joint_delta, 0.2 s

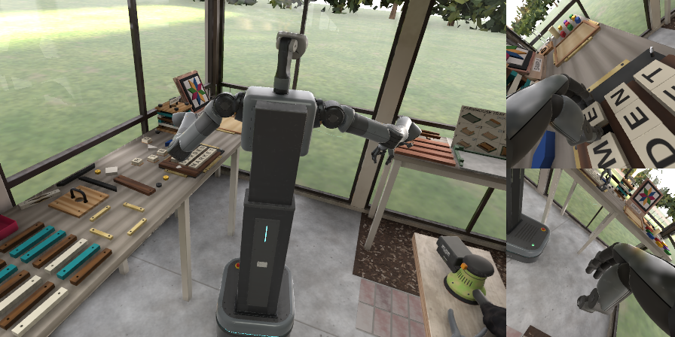R joints -2 73 5 65 108 -92 -100, 371 -617 937, -1 -2 -100, 28 96 -2, 44, tips 17 17 124, 26 77 125, 6 77 124, -13 40 67. L joints -14 41 11 106 57 -62 -23, 460 455 880, -1 -1 -100, -95 32 1, 38, tips 16 -19 124, 26 -73 125, 6 -73 125, -14 -43 56. Torso joints 746. Base. Camera -1212 63 1744, 86 1 -51, 6 -100 8

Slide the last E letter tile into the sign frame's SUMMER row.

R503499498498499499500499t500500500i500500500m500500500r500500499 L478500514512513499491503t500502500i500498500m500499500r500500500 B500500500
